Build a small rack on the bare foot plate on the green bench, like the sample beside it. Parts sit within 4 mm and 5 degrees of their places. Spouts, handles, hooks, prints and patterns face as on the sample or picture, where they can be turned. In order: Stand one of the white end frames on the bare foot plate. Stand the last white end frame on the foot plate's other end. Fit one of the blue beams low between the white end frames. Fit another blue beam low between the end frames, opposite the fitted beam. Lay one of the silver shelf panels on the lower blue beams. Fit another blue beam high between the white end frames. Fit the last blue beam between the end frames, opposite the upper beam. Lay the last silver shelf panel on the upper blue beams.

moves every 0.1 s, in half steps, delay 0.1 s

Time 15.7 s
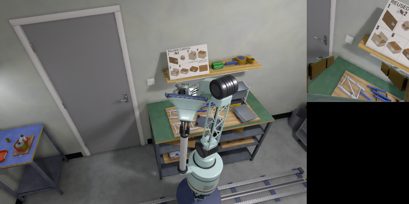C543 R526800613477550584589476538176e581678463

hold
B500504500
B500514500
B500527500
B500539500
B500549499
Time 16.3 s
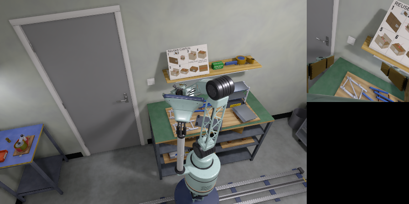C543 R518800612477550584589476539176e575678462

B500555499
B500557500
B500556500
B499551499
B499543499
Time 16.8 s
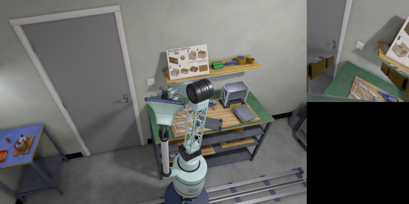C543 R489800608477550584589476538176e546678458

B500533500
B500520500
B500507500
hold
hold
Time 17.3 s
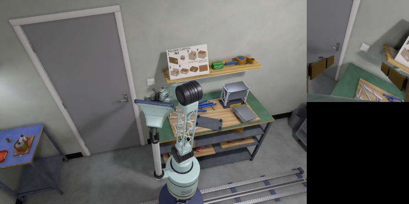C543 R477800606478550584590476538176e531678456

hold
hold
hold
hold
R500504500
R500516500e500516500
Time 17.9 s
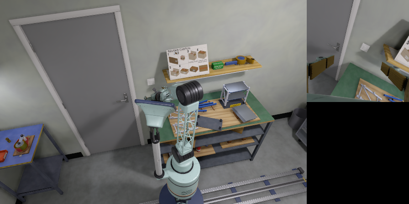C543 R477800606478550584589476538176e531678456

R500530500e501532498
R500542500e500542500
R500550500e497542507
R500550500e497542507
R500546500e499540504
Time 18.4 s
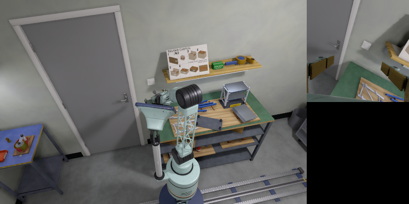C543 R477809606478550584589476538176e531686457

R501542498e500540500
R500540500e501540498
R500540500e501540498
R500540500e501542498
R500540500e501542498
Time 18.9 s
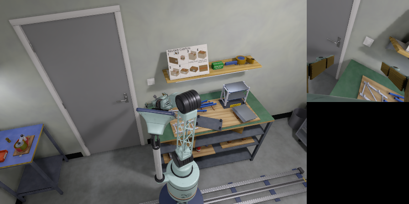C543 R477822606478550584589476538176e531699457

R500538500e501542496
R500532500e504542491
R500520500e504532489
hold
hold
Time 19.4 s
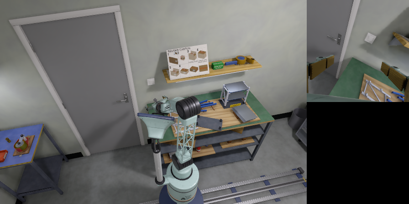C543 R477830606478550584589476538176e531708456

hold
hold
hold
R517512496496496494474
R532522489492492486500
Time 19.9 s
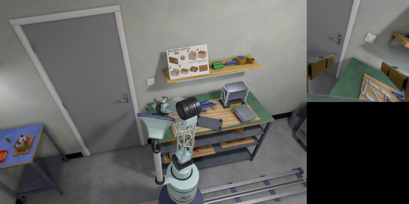C543 R477830606478550584589476538176e531708455

R547532483486488480500
R556540481482488474500
R563544481481488471500
R563544481481488471500
R564546483479488471500
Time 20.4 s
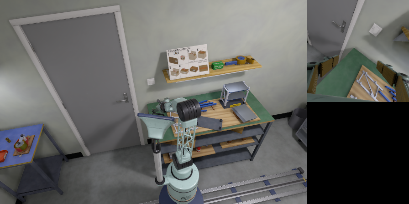C543 R489838601480564574579465551150e531708452

R563546485480488469500
R562544487480488469500
R562544489480490469500
R558542488480490469500
R545534489483492472500
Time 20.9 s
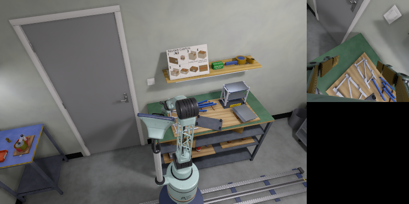C543 R503851596490580560560457567150e529708456

R526518495489496483500
hold
hold
hold
hold
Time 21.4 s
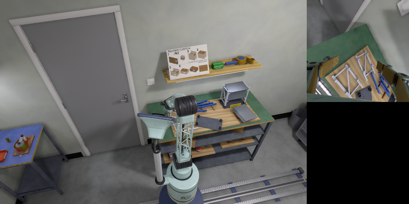C543 R509855595498585553551456574150e528708461

R503500499
R504500500 B500501500
B500502500
hold
hold
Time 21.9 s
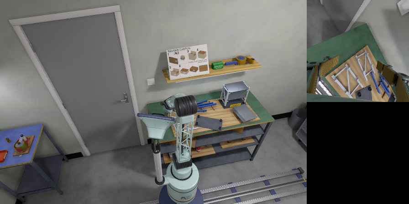C543 R509855594498585552551456574150e528708461

hold
R505476493501500498500
R514450486501498496500
R519422477502498494500
R518408479503498493500
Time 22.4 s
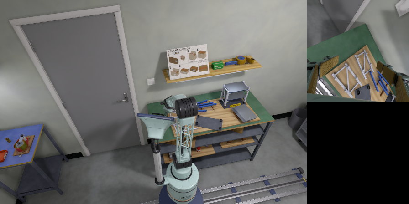C543 R511847592499585553550454574150e530709450

R521396474504496491500
R521394474504496491500
R518394475503496493500
R517394472505496493500
R515394471505496493500
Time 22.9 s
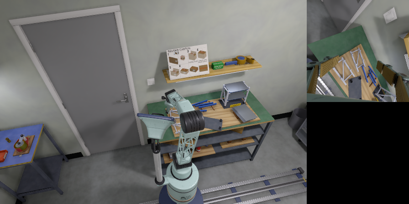C543 R516822586503583556544449574150e533712429

R514394469505496491500
R514396469507496492500
R514396463507494494500
R515398461507494494500
R515400461508496495500
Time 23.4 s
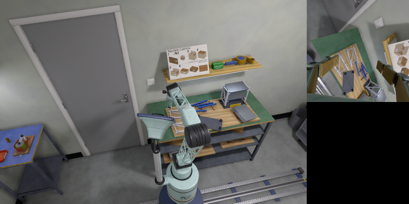C543 R520793576505579561537442573150e537718409

R514400458508496495500
R513400454508494495500
R514402452511494493500
R513402447513494494500
R514406445513494494500
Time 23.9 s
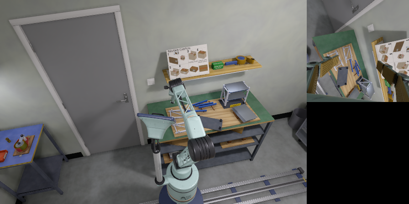C543 R523765563505574567530435569150e540725393

R514408445513494494500
R515408442515494495500
R516408440515494495500
R516410435517496494500
R516414435519496494500
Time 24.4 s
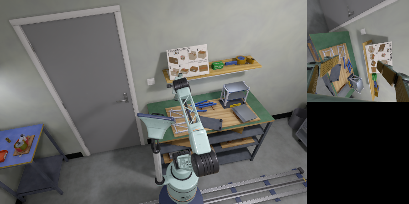C543 R527740547503564577522425562150e542734377

R519420437519494494500e501540445
R508424439517494496500e474538443
R513424437519496494500
R523422432522494493500
R510420423524494492500
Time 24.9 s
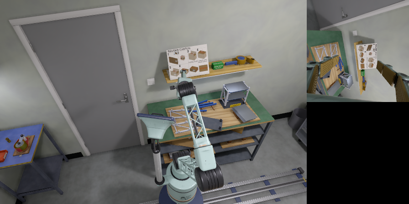C543 R531718529502550586516414549150e545745362

R518420423526496495500
R512424423526496495500
R517430425526496495500
R509444441522496493500
R509460459517498496500
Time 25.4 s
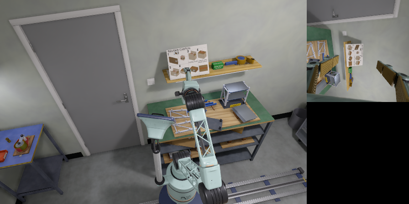C543 R534697508500530595508405530150e549758348

R501480479
R503494493504500500500
hold
R500500500
hold
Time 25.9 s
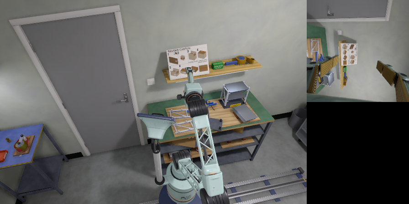C543 R535691502500522598505403522150e550763344

B500500502
B500500506
B500500511
B500500516
B500500521
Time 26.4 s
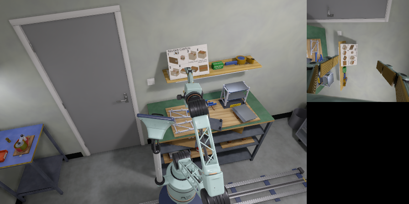C543 R534691502498522598505403522150e551763345

B500500526
B500500531
B500500537
B500500541
B500500545
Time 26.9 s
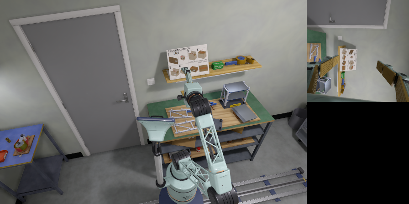C543 R530691502488522597503403522150e563763348

B500500550
B500500554
B500500558
B500500561
B500500565
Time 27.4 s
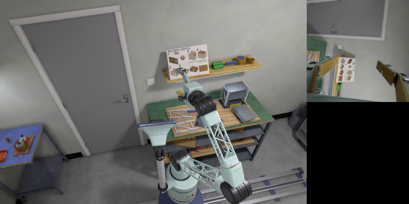C543 R521691502469522593498403522150e583763356

B500500569
B500500572
B500500574
B500500576
B500500579
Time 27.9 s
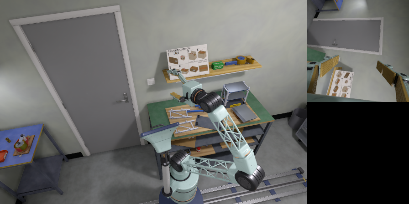C543 R509691498446522581492403521150e607763374

B500500581
B500500582
B500500583
B500500585
B500500585
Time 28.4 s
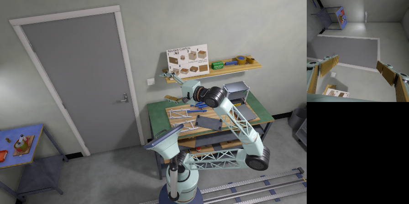C543 R497691490424522561486403518150e629763402

B500500585
B500500586
B500500586
B500500584
B500500583
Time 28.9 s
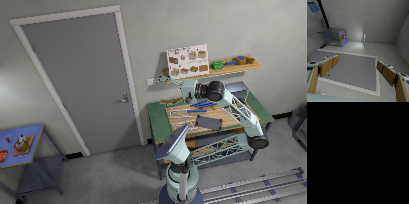C543 R487691477407522530481403512150e642763445

B500500582
B500500581
B500500579
B500500577
B500500574
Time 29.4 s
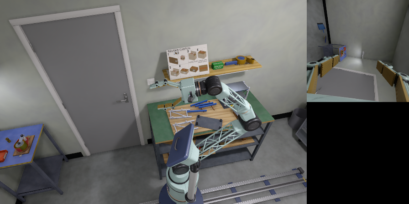C543 R483691465402522503478403506150e641763474

B500500572
B500500569
B500500565
B500500561
B500500557
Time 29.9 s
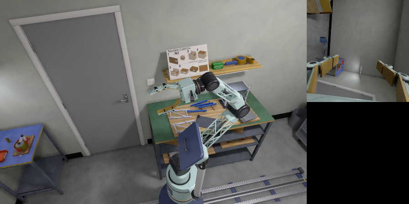C543 R483691453405522477477403500150e632763503

B500500554
B500500550
B500500545
B500500541
B500500536
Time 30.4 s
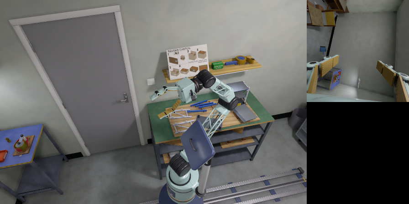C543 R484691444412522458478403495150e621763524

B500500531
B500500526
B500500521
B500500516
B500500511
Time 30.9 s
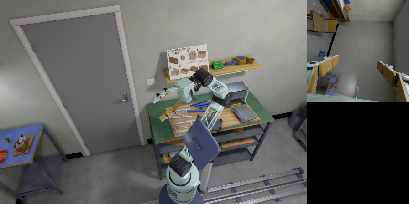C543 R486691439417522448479403493150e612763534

B500500506
B501499502
B504497500
B509494500
B514491500
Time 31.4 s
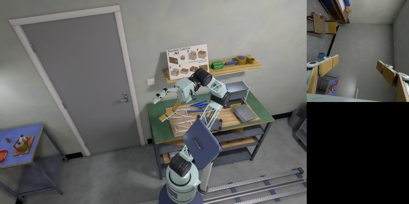C543 R486691438418522446479403493150e610763536

B519488500
B523485500
B528482500
B532480500
B536477500
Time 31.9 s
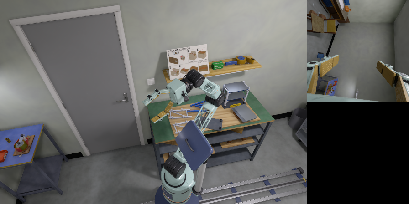C543 R473691436418522447479403493150e597763534

B539474500
B543472500
B546471500
B549468500
B552466500
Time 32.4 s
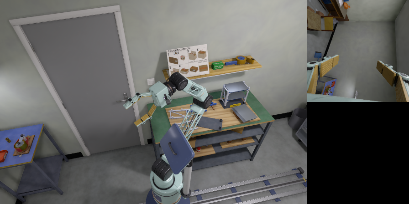C543 R447691432418522447479403493150e571763530

B555465500
B556464500
B558463500
B560462501
B561460501
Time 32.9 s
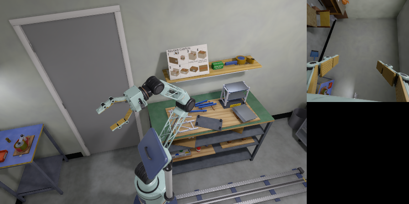C543 R411691426418522447479403493150e535763524

B561460500
B561460500
B561460500
B561461500
B560462500
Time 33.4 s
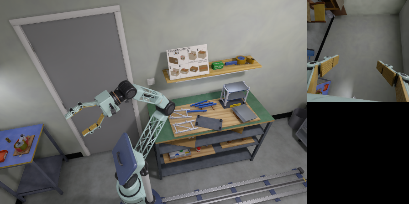C543 R371691421418522447479403493150e495763518

B559462500
B557462500
B556464500
B554466500
B551467500
